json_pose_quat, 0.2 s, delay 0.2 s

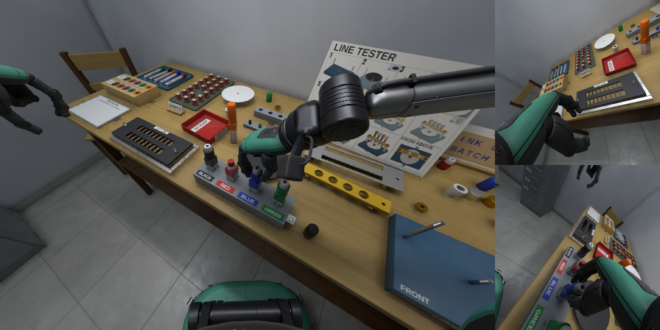R 392 -31 116, -1 0 -100, 57 82 -1, 20, tips 15 29 124, 24 63 125, 7 64 126, -9 40 59, -21 40 54. L 485 425 205, 0 0 -100, -98 19 0, 47, tips 15 -16 124, 24 -77 125, 7 -78 126, -10 -40 66, -21 -39 60. Base. Camera 167 -2 427, 63 -2 -78, -3 -100 1
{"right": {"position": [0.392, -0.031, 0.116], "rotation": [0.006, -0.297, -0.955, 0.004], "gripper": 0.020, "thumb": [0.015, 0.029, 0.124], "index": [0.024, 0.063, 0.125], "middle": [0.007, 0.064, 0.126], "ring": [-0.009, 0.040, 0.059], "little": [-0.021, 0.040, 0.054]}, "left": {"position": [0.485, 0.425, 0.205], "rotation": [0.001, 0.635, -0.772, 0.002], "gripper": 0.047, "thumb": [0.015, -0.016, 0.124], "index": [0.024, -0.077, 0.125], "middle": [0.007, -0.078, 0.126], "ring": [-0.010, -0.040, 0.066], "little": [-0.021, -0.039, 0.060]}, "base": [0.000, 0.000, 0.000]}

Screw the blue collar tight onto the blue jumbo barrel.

{"right": {"position": [0.393, -0.030, 0.115], "rotation": [0.007, -0.637, -0.771, 0.007], "gripper": 0.005, "thumb": [0.017, 0.043, 0.121], "index": [0.023, 0.057, 0.124], "middle": [0.006, 0.056, 0.123], "ring": [-0.010, 0.041, 0.057], "little": [-0.021, 0.040, 0.053]}, "left": {"thumb": [0.016, -0.016, 0.124]}}
